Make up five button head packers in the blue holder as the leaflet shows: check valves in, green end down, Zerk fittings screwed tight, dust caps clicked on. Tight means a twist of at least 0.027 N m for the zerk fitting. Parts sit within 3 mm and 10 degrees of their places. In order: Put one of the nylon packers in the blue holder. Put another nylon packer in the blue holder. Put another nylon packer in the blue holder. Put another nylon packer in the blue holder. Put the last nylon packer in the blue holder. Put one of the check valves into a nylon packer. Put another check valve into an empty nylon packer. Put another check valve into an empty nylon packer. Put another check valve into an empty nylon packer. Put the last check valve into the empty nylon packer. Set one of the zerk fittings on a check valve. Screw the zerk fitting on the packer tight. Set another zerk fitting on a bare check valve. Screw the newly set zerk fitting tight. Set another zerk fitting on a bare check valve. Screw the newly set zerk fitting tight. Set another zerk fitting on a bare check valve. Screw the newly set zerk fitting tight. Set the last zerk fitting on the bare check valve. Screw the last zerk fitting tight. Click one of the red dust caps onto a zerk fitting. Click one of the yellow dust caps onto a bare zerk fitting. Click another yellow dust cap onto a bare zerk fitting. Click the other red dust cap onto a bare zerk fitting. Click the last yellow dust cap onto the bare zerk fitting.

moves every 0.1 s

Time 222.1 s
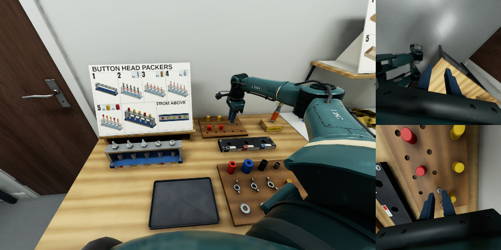C538 R557609397500600500493500600018e584542328 L389565252500600500450500587029e373522180 E470539

R500505501
R501510501
R501513501
R500513501
R500512500
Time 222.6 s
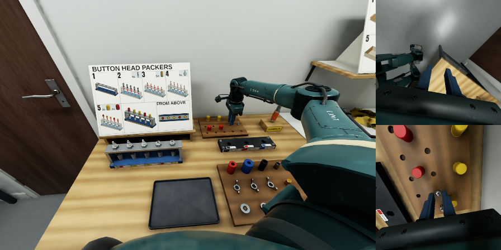C538 R557614397500600500493500600018e582544328 L389565252500600500450500587029e373522180 E470539

R500510500
hold
hold
R500500500
R501500500500500500489
hold
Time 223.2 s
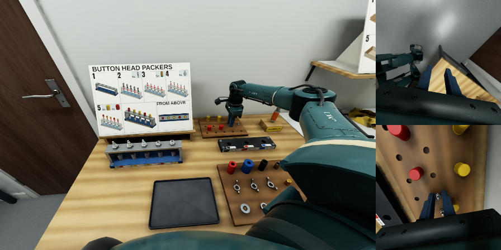C538 R557617397500600500493500600017e582545328 L389565252500600500450500587029e373522180 E470539

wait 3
R500500500500500500496
hold
hold
R500493500500495500500
R499485500500489500500
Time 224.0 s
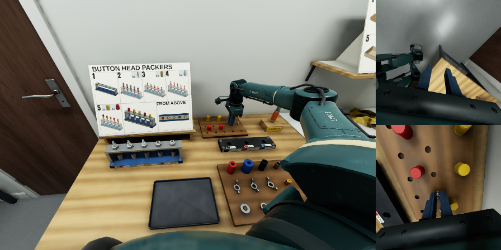C538 R557615397500600500488500599010e582544328 L389565252500600500450500587029e373522180 E470539

R498475498500480500500
R497471494499471500500
R493477485498460500500
R488487476498452500500
R485493471499449500500e519493488
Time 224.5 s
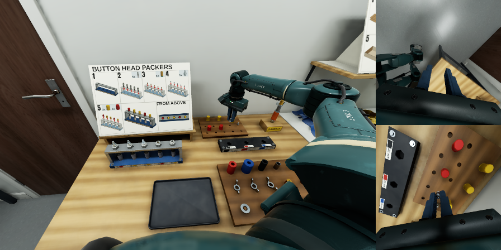C538 R554604391501600500433501575010e588540325 L389565252500600500450500587029e373522180 E470539

R484495469499447501500
R484496469498447501500
R483496470498447500500
R481495472498447500500
R479493473498447500500
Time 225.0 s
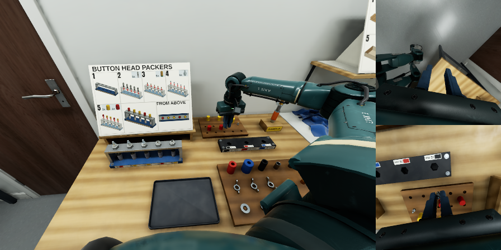C538 R543600373501600500404501473010e595539319 L389565252500600500450500587029e373522180 E470539

R476493475499448501500
R475493477499448501500
R474492479499448500500e495496505
R473492480499447500500e491495508
R471492481499446500500e489497509
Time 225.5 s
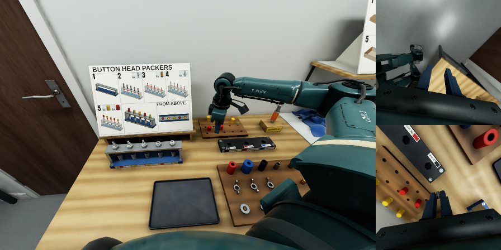C538 R529596361500600500471500404010e594538321 L389566252500600500450500587029e373522180 E470539

R471492482499447500500e487498509
R470491483499447500500e485497510
R470491484499447500500e481495512
R470491486499448500500
R469490487499448500500
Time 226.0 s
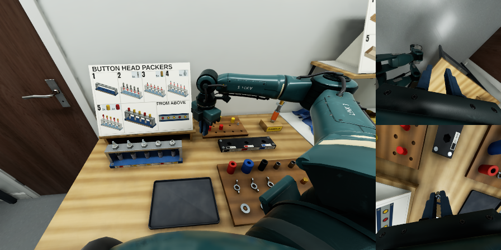C538 R512591352500600500566500425010e585536327 L389565252500600500450500587029e373522180 E470539

R469491488499448500500
R469492489499447500500
R467494490499446500500
R467496491500448499500e471496511
R467499492500448500500e468495510
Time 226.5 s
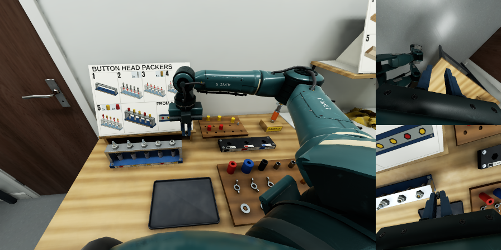C538 R495587346500600500599500515010e570534334 L389565252500600500450500587029e373522180 E470539

R466501493499447500500
R465502494499448500500
R464503495500450500500
R464503496500457500500
R466502497500467500500
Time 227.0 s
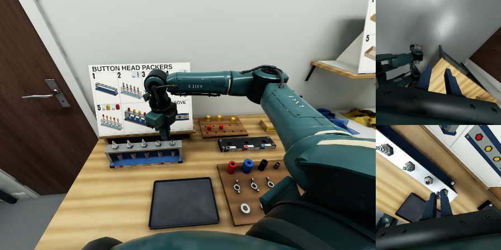C538 R475589343500600499550501587010e552535338 L389565252500600500450500587029e373522180 E470539

R473502498500477500500
R481501499500486500500
R490500499
hold
R500500500501500500500
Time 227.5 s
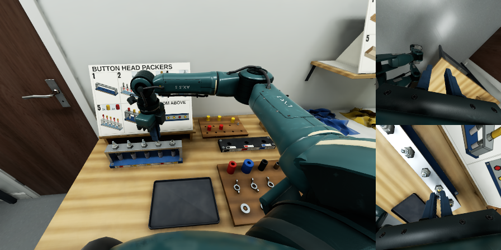C538 R468589343500600500533500594010e543535338 L389565252500600500450500587029e373522180 E470539

hold
R500500500500499500500
hold
hold
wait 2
R501504501
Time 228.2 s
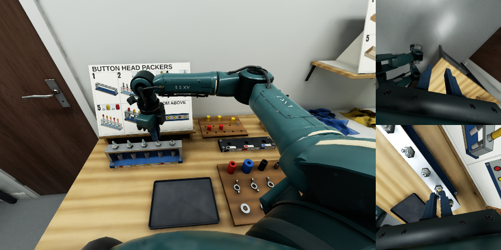C538 R468589343500600500532500595010e543535338 L389565252500600500450500587029e373522180 E470539

R502508501
R502509501
R501507500
R500504500
hold
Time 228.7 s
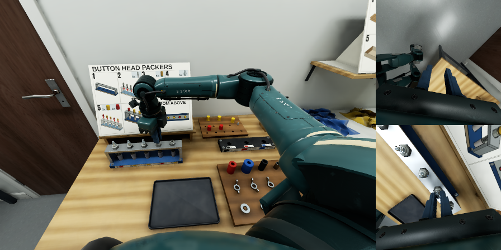C538 R469593343500600500532500595010e543537338 L389565252500600500450500587029e373522180 E470539

hold
R500501500500504500500
R500501500500520500500
R500501500501537501500
R500501500501546501500
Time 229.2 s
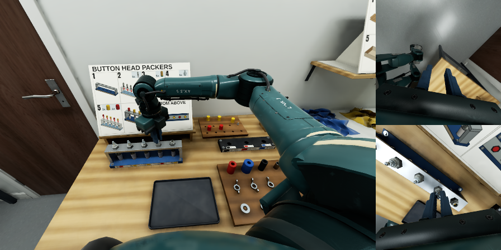C538 R469593343500600500565500576010e544537338 L389565252500600500450500587029e373522180 E470539

R500502500501547501500
R500501500501547500500
R500501501501547500500
R500501501501547501500
R500502500501547501500
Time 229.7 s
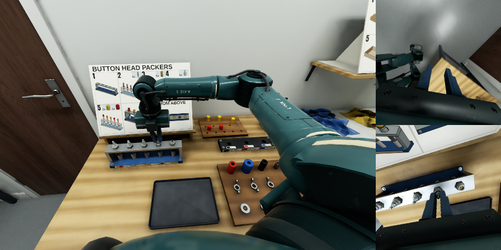C538 R468593343500600500600500496010e543538338 L389565252500600500450500587029e373522180 E470539

R500501501501546501500
R500501501501546500500
R500501501501547500500
R501501500501547501500
R501501500501547501500
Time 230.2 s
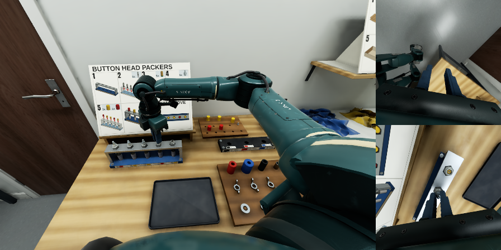C538 R468593343500600500560500420010e543538338 L389565252500600500450500587029e373522180 E470539

R501501501501547501500
R501501501501547500500
R501501500501547500500
R501501500501546500500
R501501500501547500500
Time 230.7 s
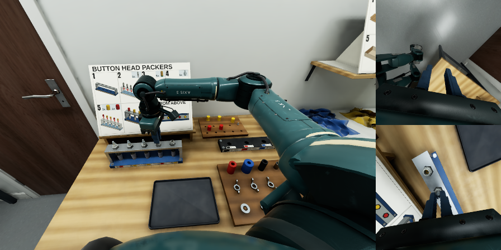C538 R468593343500600500475500403010e543539338 L389565252500600500450500587029e373522180 E470539

R501501500501547500500
R501501500501546500500
R501501499501546501500
R500500499501547501500
R500500499500548500500
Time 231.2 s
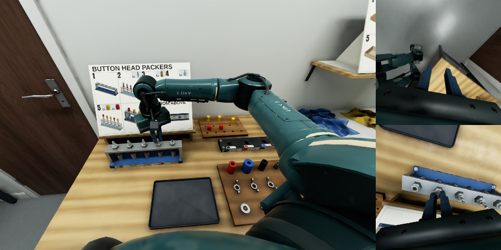C538 R468593343500600500409500458010e544540338 L389565252500600500450500587029e373522180 E470539

R500501500500547500500
R500501500501546500500
R500500499501547500500
R500500499501548501500
R500501499501547501500
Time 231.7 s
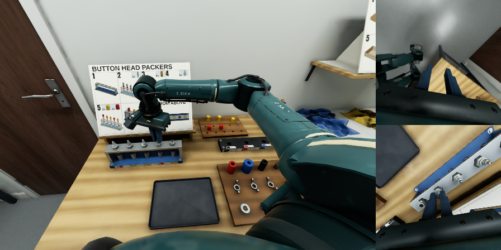C538 R469593343500600500410500545010e543541338 L389565252500600500450500587029e373522180 E470539

R500501500501546501500
R500500500500547501500
R500500500500547501500
R500501500501546500500
R499501500501531500500
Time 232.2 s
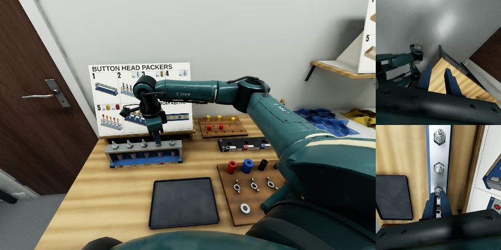C538 R469593343500600500474500597010e543542338 L389565252500600500450500587029e373522180 E470539

R499501500500512500500
hold
hold
R500501500500500500514
R500501500500500500506
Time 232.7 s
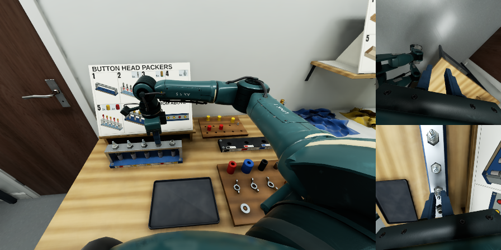C538 R469593343501600499480501598018e543542338 L389565252500600500450500587029e373522180 E470539

hold
hold
R500499500
hold
hold
hold
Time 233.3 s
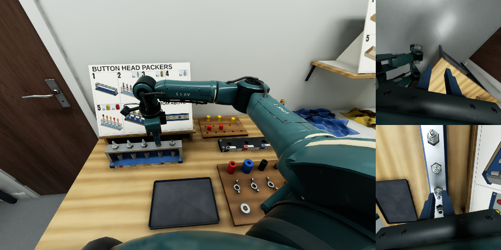C538 R469593343501600499479501598016e543542338 L389565252500600500450500587029e373522180 E470539

R500500500500491500500
R500500500500469500500
R500500500499450500500
R500500500499443499500
R500500500499442499500
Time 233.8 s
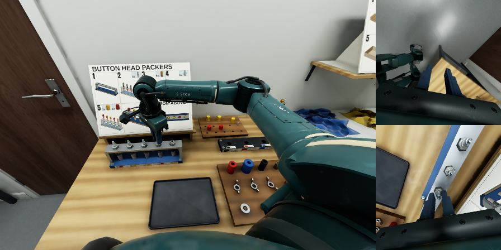C538 R469593343500600500425500567016e543542338 L389565252500600500450500587029e373522180 E470539

R500500500499442499500
R500500500499442499500
R500500500499442499500
R500500500499443500500
R500500500499442500500
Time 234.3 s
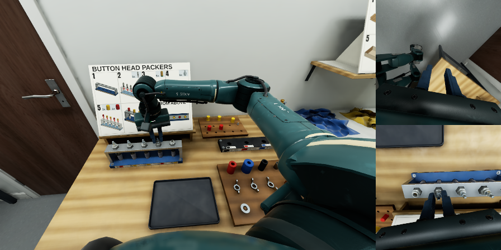C538 R469593343500600500407500464016e543542338 L389565252500600500450500587029e373522180 E470539

R500500500499442499500
R500500500499442499500
R500500500499442499500e500496500
R500500500499443499500
R500500500499443499500
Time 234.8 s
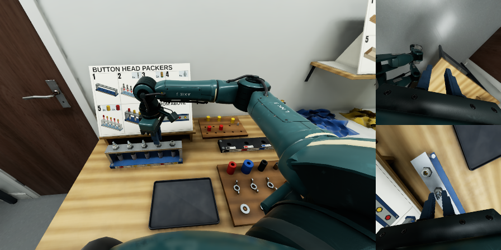C538 R468594343500600500490500401016e543541338 L389566252500600500450500587029e373522180 E470539

R500501500499443499500
R500500500499443499500
R500500500499444499500
R500500500498443499500
R500500500498442499500
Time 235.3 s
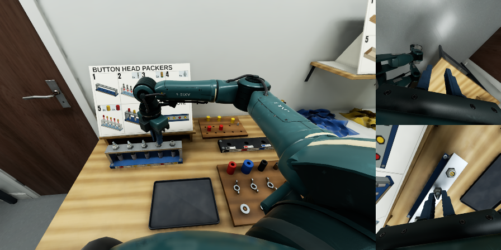C538 R469594343501600500583499444016e543541338 L389566252500600500450500587029e373522180 E470539

R500500500499442500500
R500500500499443500500
R500500500499443499500
R500500500499443499500
R500500500499451499490
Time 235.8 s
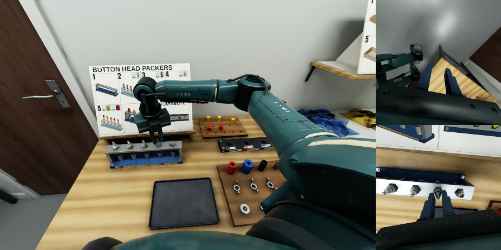C538 R469594343500600500588500548016e544541338 L389566252500600500450500587029e373522180 E470539

R500500500500474499500
hold
R500500500500499500500
hold
hold
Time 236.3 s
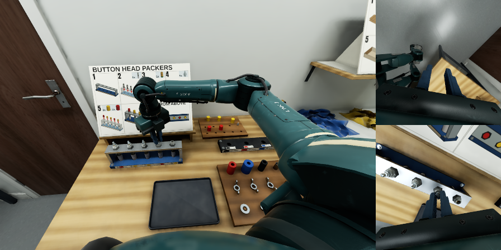C538 R469594343500600500574500567010e543541338 L389566252500600500450500587029e373522180 E470539

R500500500500525501500
R500500500501549501500
R500500501501556501500
R500500501501556501500e501498500
R500500501501557500500
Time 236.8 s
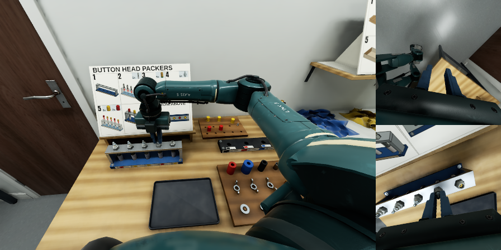C538 R468595343500600499599500483010e544541338 L389566252500600500450500587029e373523180 E470539

R500500500501557500500
R500500500502557501500
R501500500502557501500
R501500500501558501500
R500500500501557500500e501499500
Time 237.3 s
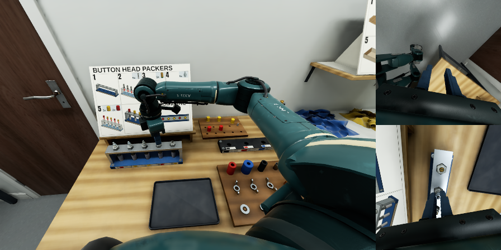C538 R468595343500600500531500405010e544542338 L389566252500600500450500587029e373522180 E470539

R500500500501558500500
R500500500501558501500
R501500500501557501500
R501500500501557501500
R500500500501557500500e501499500
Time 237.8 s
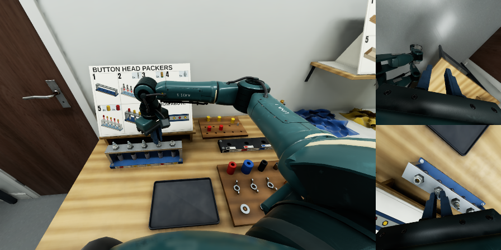C538 R468594343500600500430499429010e544542338 L389566252500600500450500587029e373522180 E470539

R500500499501558500500
R500500499501557500500
R500500500501557501500
R500500499501557501500
R500500499501558500500
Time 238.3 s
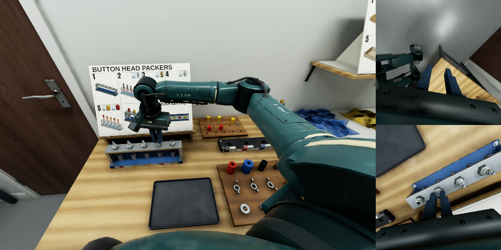C538 R469594343500600500404500529010e543543338 L389566252500600500450500587029e373522180 E470539

R500500499501558500500e500499500
R500500500501558501500
R500500500501558501500
R500500500501554501500
R500500500501534500500
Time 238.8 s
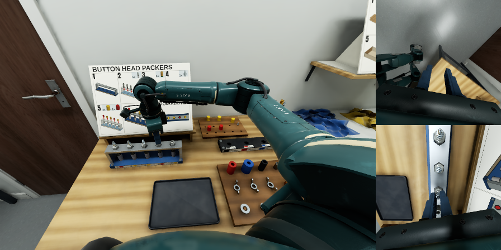C538 R469594343500600500475500597010e543543338 L389565252500600500450500587029e373522180 E470539

R500500500500512500514
R499500500500502500506
hold
R500500500
R501500500500496500500
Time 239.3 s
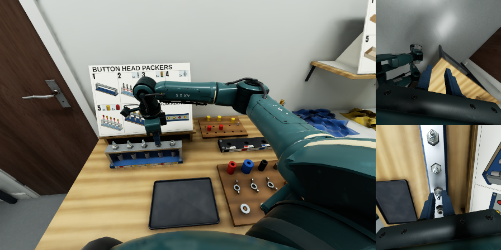C538 R468594343500600500479500598016e543543338 L389565252500600500450500587029e373522180 E470539

R500500500499476500500
R500500500499454500500
R500500500499444499500
R500500500499443499500
R500500500499443499500
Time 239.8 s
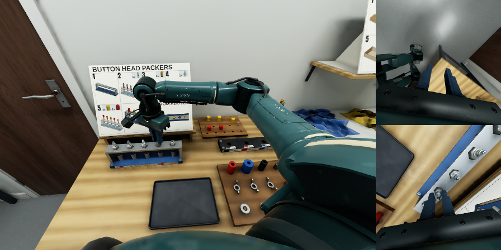C538 R468594343500600499410501544016e543543338 L389565252500600500450500587029e373522180 E470539

R500500500499442500500
R500500500499443500500
R500500500499443499500
R500500500499442499500e501496500
R500500500499442499500
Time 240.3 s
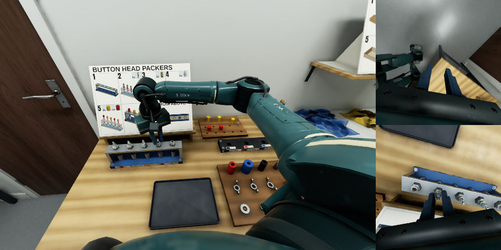C538 R469595343500600499420500441016e543543338 L389566252500600500450500587029e373523180 E470539

R500500500499443500500
R500500500499443500500
R500500500499443499500
R500500500499443499500
R500500500499443499500
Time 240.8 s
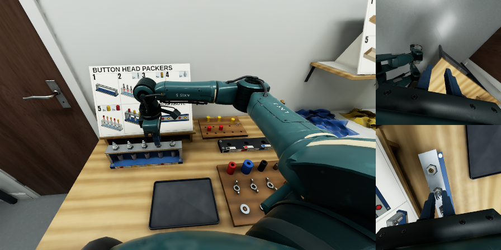C538 R469595343501600500516500401016e543542338 L389566252500600500450500587029e373522180 E470539

R500500500499443500500
R500500500499443500500
R500500500499443499500
R500500500499443499500
R500500500499443499500
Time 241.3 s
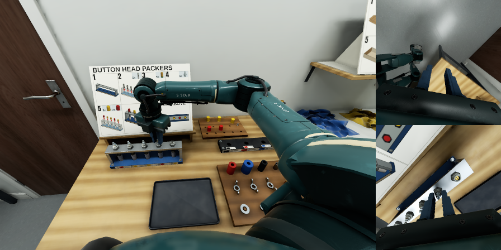C538 R468595343500600500595500467016e543541338 L389566252500600500450500587029e373522180 E470539

R500500500499443499500
R500500500499442499500
R500500500499443499500
R500500500499446499490
R500500500499467499500
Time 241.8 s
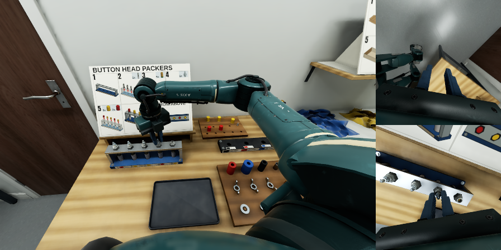C538 R468595343500600500577500564011e543541338 L389566252500600500450500587029e373522180 E470539

R500500500500489500500
hold
R500500500500500500500
hold
hold
R500500500500524500500
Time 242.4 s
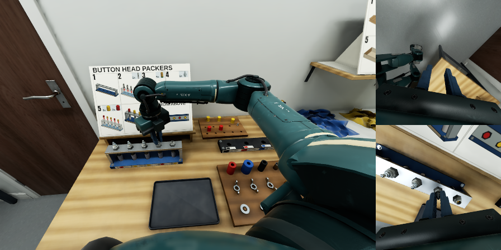C538 R468595343500600500577500563010e543541338 L389566252500600500450500587029e373522180 E470539

R500500500501549501500
R500500500501556501500
R500500500501557501500
R500500501501557501500
R500500501501558501500
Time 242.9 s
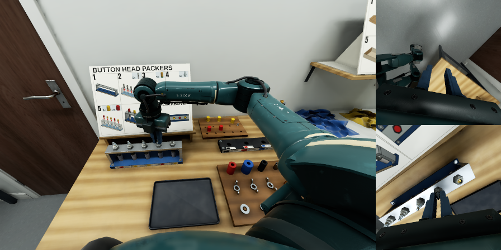C538 R468595343500600499593500463010e543542338 L389566252500600500450500587029e373522180 E470539

R501500500501558500500
R501500500501558500500
R500500500502557500500e500498500
R501500500502557500500
R501500500501558501500
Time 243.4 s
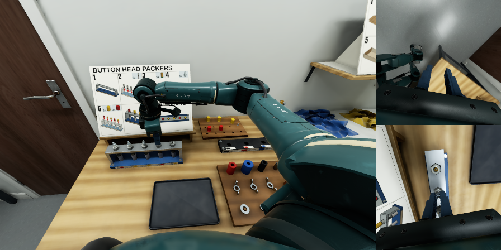C538 R468595343500600500509500400010e543543338 L389566252500600500450500587029e373522180 E470539

R501500500501558501500
R500500500501557501500
R500500500501557500500
R500500500501558500500
R500500500501558501500
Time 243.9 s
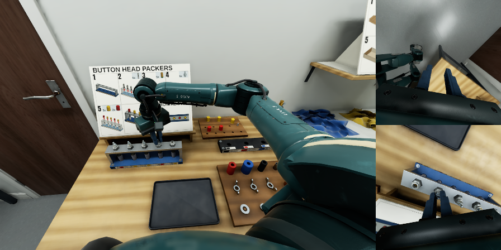C538 R468595343500600499416500446010e543544338 L389566252500600500450500587029e373522180 E470539

R500500500501557501500
R500500500501557500500e500499500
R500500499501557500500
R500500499502557500500
R500501500501558501500
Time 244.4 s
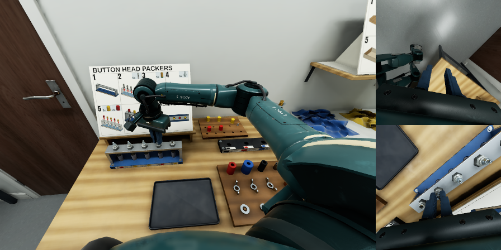C538 R468595343500600500413500549010e543545338 L389566252500600500450500587029e373522180 E470539

R500501500501558501500
R500500500501557501500
R500500500501554500500
R500500500500533500500
R500500500500512500514
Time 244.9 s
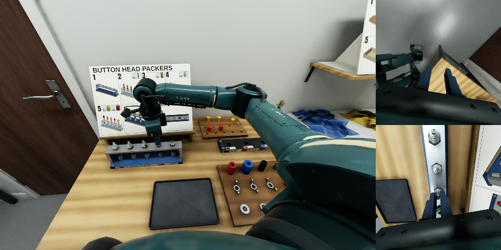C538 R469595343500600499478501598010e543547338 L389566252500600500450500587029e373522180 E470539

R500500500500502500506
hold
hold
R500500500500496500500
R500500500500475500500
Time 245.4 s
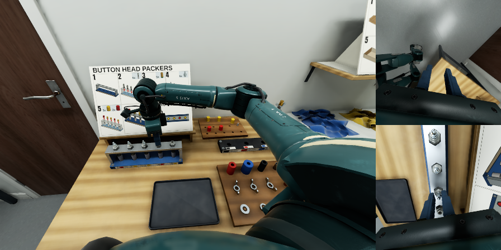C538 R468595343500600500472501596016e543547338 L389566252500600500450500587029e373522180 E470539

R500500500499454500500
R500500500499444499500
R500500500499443499500
R500500500499443500500
R500500500499443500500
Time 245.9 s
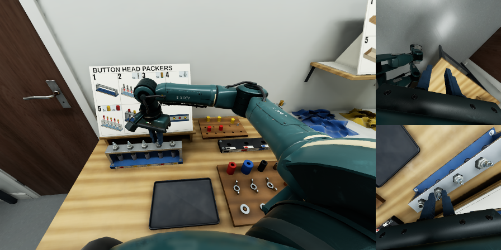C538 R469595343500600500403500524016e543546338 L389566252500600500450500587029e373522180 E470539

R500500500499442499500
R500500500499443499500
R500500500499443499500
R500500500499442499500e501495500
R500500500499443500500
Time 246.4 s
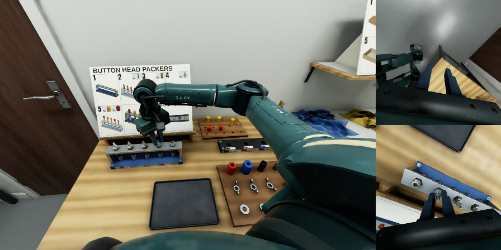C538 R468596343500600500435500424016e543545338 L389567252500600500450500587029e373523180 E470539

R500500500499442500500
R500501500499443499500
R500500500499443499500
R500500500499442499500
R500500500499443499500
